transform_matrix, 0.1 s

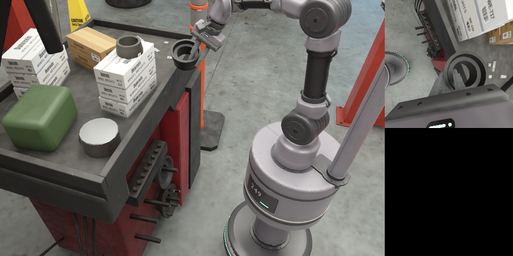R 158 -437 1061, 24 -32 -92, 40 -83 40, 23. Camera 753 394 1686, -42 -59 -69, -82 57 1
matrix: 0.886 0.397 0.240 0.158 0.459 -0.828 -0.323 -0.437 0.070 0.396 -0.915 1.061; gripper: 0.023

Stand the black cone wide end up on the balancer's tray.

matrix: 0.930 0.255 0.266 0.179 0.337 -0.880 -0.334 -0.486 0.149 0.400 -0.904 1.072; gripper: 0.000
